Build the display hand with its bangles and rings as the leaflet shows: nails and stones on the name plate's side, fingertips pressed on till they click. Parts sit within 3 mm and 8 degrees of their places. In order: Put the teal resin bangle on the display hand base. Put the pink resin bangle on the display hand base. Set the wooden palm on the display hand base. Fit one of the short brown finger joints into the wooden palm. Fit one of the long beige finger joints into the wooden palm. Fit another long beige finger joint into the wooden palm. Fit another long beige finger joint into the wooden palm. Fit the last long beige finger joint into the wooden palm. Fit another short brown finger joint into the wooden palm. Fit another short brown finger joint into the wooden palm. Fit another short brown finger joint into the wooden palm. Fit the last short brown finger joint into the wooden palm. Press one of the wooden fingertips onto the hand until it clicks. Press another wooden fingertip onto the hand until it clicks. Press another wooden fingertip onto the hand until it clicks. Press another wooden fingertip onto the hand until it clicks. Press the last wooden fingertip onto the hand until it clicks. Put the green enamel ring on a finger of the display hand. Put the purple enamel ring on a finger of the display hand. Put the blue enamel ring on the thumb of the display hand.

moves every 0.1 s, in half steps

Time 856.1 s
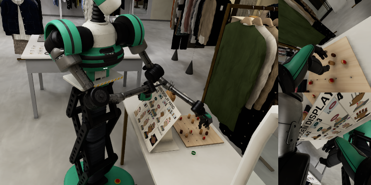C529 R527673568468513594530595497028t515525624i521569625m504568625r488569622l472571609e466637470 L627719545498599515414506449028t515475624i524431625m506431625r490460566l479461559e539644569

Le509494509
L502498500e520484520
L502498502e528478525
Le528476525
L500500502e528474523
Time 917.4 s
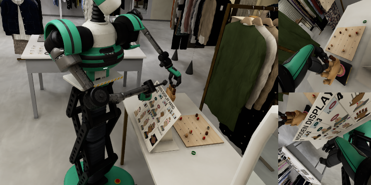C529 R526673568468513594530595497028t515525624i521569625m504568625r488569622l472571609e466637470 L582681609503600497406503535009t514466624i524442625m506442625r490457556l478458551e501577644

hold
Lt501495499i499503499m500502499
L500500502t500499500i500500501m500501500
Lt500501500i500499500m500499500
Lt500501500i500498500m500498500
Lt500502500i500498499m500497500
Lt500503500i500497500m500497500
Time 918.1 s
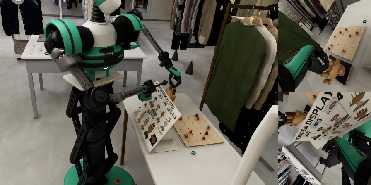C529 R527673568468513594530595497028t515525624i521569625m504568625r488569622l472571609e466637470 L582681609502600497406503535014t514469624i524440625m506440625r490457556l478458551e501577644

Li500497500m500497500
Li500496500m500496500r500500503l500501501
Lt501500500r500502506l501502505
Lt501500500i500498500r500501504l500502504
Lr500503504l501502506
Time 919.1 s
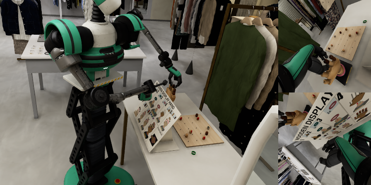C529 R527673568468513594530595497028t515525624i521569625m504568625r488569622l472571609e466637470 L582680609502600497406503535021t515471624i524435625m506435625r490460565l479461560e501576644

L504454496500496500500t500504500i500496500m501496500r500500501
L509450487500490500500
L523474466500486500500e473548506
L541512446500482500500e507588507
Re502500500 L557544429500480498500e542608500
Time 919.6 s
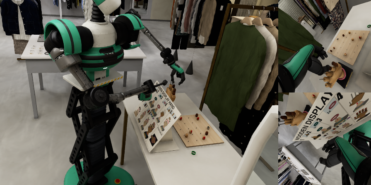C529 R526673568468513594530595497028t515525624i521569625m504568625r488569622l472571609e466637470 L586673604502600497404503526028t514475624i524432625m507431625r490460566l479461560e498581644

L565554426502478498500
L565554424502478498500
L563552424502478498500
L555548431502480498500
L547536446502482498500e603502470
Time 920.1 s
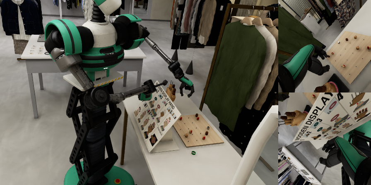C529 R527673568468513594530595497028t515525624i521569625m504568625r488569622l472571609e467637470 L601687585504600499400504508028t514475624i524432625m507431625r490460566l479461560e517603639

L540530458502484498500e628444464
L538532457502486498500e646420444
L545538446500484498500
L556544435500482498500
L563548426500478498500e625482363
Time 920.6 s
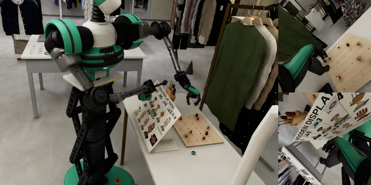C529 R527673568468513594530595497028t515525624i521569625m504568625r488569622l472571609e466637470 L612696573505600500400505494028t514475624i524432625m507431625r490460566l479461560e551589620

L564550422500478498500e590516372
L560552419500478498500e563546381
L560550421500478498500e543558390
L560548423500478498500e524570400
L557546429500478498500e509570404
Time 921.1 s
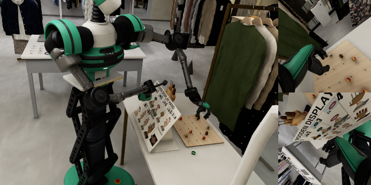C529 R527673568468513594530595497028t515525624i521569625m504568625r488569622l472571609e466637470 L627710553506600502403506475029t514475624i524431625m507431625r490460566l479461560e566599590

L548546442500482498500
L536540455500488498500
L523530474500494498500
L511520491500496498500
L504510500
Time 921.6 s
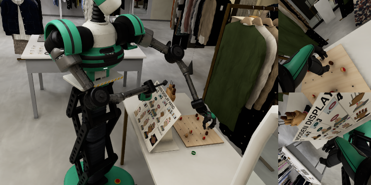C529 R527673568468513594530595497028t515525624i521569625m504568625r488569622l472571609e466637470 L634720543505600502406506465029t514475624i524431625m507431625r490460566l479461560e565611573

hold
hold
hold
hold
L504514500
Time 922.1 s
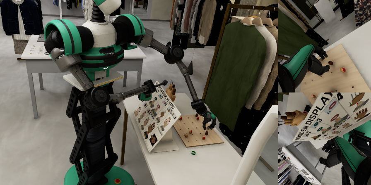C529 R527673568468513594530595497028t515525624i521569625m504568625r488569622l472571609e466637470 L635721543506600502406506465029t514475624i524431625m507431625r490460566l479461560e565612573

L506530501500502500500
L504538500
L504534500
L502526498
L500518498
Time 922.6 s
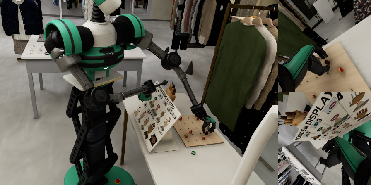C529 R527673568468513594530595497028t515525624i521569625m504568625r488569622l472571609e467637470 L636729544505600502406506466029t514475624i524431625m507431625r490460566l479461560e561620566

hold
L500502500
hold
Lt501498500i500502500m500503500
Lt501496500i500504500m500505500
hold
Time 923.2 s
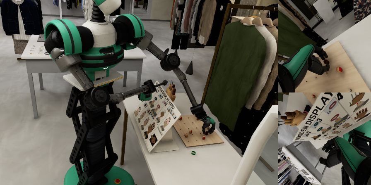C529 R527673568468513594530595497028t515525624i521569625m504568625r488569622l472571609e466637470 L636730544506600502406506466023t515472624i524434625m507435625r490460566l479461560e560622565

Lt500497500i500504500m500505500
Lt500497500i500504500m500505500
Li500504500m500505500
Lt500497500i500504500m500505500
Li500504500m500504500
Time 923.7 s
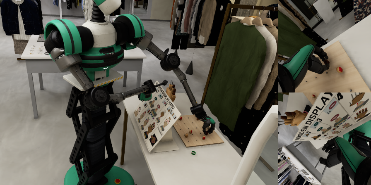C529 R527673568468513594530595497028t515525624i521569625m504568625r488569622l472571609e466637470 L636730544506600502406506466014t515469624i524440625m507441626r490460566l479461560e560622565

Lt500502500i500504500m500500499
Lt500499500i499500500m499502499
Lt500494498i499501499m499504498r500500498l500500499
Lt501489497i499502499m499506498r500500497l501500497
Lt500489497i499503499m500506498r500500497
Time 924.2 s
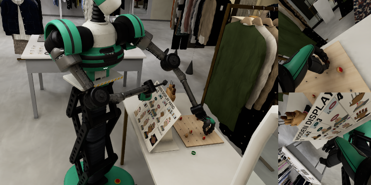C529 R527673568468513594530595497028t515525624i521569625m504568625r488569622l472571609e466637470 L636730544506600502406506466010t516467623i523442625m506443625r490460564l479461558e560622565

Lt500493498m500504498r500500497l501499497
Lt499496499r500500497l501499497
Li500503499m500504498r500500497
Lr500500497l500500498
Li500502499m500503499r500500497l500500498
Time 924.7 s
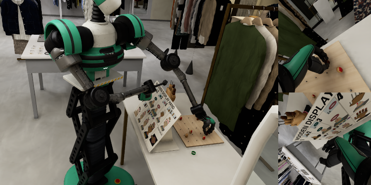C529 R527673568468513594530595497028t515525624i521569625m504568625r488569622l472571609e466637470 L636730544506600502406506466010t515468624i524442625m506443625r490460560l479460554e560622565

L500494500
L500486502
L500472502r499499499l500499499
L500458502500502500500
L493442509500504500500t500494499m500504499e529438553
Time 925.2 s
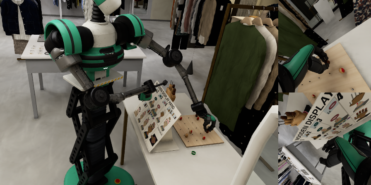C529 R527673568468513594530595497028t515525624i521569625m504568625r488569622l472571609e466637470 L636724544506600502406507467010t515468624i523443624m506443625r490459558l479459552e563616570

L481428526500508502500r500499499l500499499
L463424547500508502500t500493498i499503499m500505498
L448432565500510502500t500492497r500499499
L439442575500510502500m499506497r500498499
L436446578500510502500t500492498
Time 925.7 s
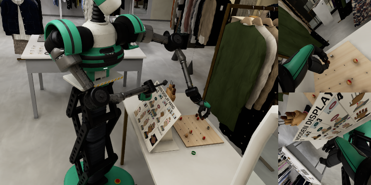C529 R527673568468513594530595497028t515525624i521569625m504568625r488569622l472571609e467637470 L625706557506600502404507474008t515467623i523443624m506444625r490458556l478458551e565599595

L436446578500510502500
L434446578500510502500i500504499m500505498
L436444578500510502500
L436444578500510502500
L436446580500510502500
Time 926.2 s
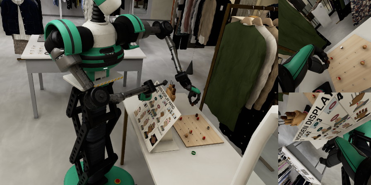C529 R527673568468513594530595497028t515525624i521569625m504568625r488569622l472571609e467637470 L610692577506600502402507483008t515467624i524443624m506444625r490457556l478458551e550588621

Re498500500 L436446580500510502500e398464583
L436444580500510500500
L437444576498510500500
L438444579500510502500
L438444579500510502500
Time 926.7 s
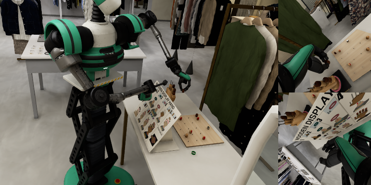C529 R527673568468513594530595497028t515525624i521569625m504568625r488569622l472571609e466637470 L595677596506600501401506491008t515467624i524443624m506444625r490457556l478458551e524577639

L438444579500510502500
L439446577500510500500
L443452571500510500500
L452462560500508500500
L466482543500506502500
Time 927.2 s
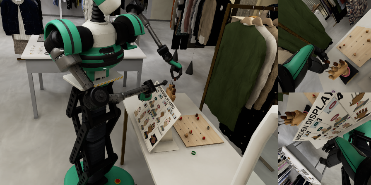C529 R526673568468513594530595497028t515525624i521569625m504568625r488569622l472571609e466637470 L582666614507600501400507499008t515467624i524443624m506444625r490457556l478458551e501562641

L482504522t500493498i499502499
L493514507t500495499i499501500m500503499
L500510500
Lm500503498
L500500500m500504498
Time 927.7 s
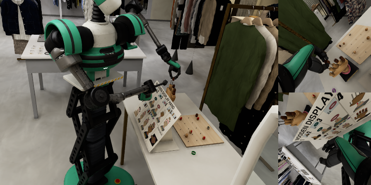C529 R527673568468513594530595497028t515525624i521569625m504568625r488569622l472571609e466637470 L581668616506600501400506500009t515467624i523443625m506444625r490457556l478458551e499562641

hold
hold
hold
L502502502493500505500
L504502504489500511500t500494499i500504499m500505499
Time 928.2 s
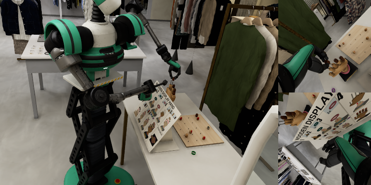C529 R526673568468513594530595497028t515525624i521569625m504568625r488569622l472571609e466637470 L581668616504600498400504500008t515467624i523443625m506444625r490457556l478458551e499561640

L503502506489500511500
L504502502491500507500
L502502500496500504500
L500502502
L498506502
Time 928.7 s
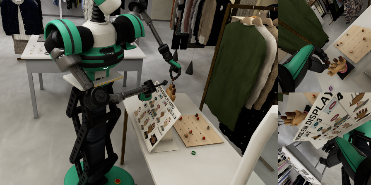C529 R527673568468513594530595497028t515525624i521569625m504568625r488569622l472571609e466637470 L581669616499600493400499500008t515467625i524444625m507445625r490457556l478458551e505557639

L498510500
L500512498
L500510498
hold
L500502500
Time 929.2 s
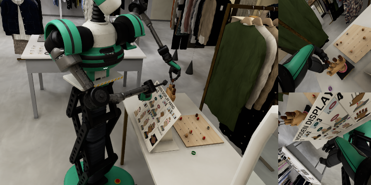C529 R527673568468513594530595497028t515525624i521569625m504568625r488569622l472571609e466637470 L581671616499600493400499500007t515467625i524444625m507445625r490457556l478458551e505559640

hold
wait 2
L500518500t500493498i499501500
L498534500
L500536500
L500526500
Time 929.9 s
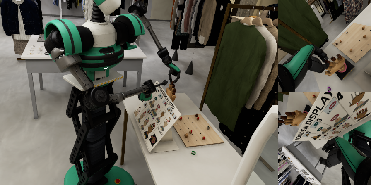C529 R527673568468513594530595497028t515525624i521569625m504568625r488569622l472571609e466637470 L581676616499600493400499500007t515466624i523443625m507445626r490457556l478458551e505565641

L500514498
hold
Li500503499m499504498
Lt500491497i500504498m499505497
Lt500489497i499504498
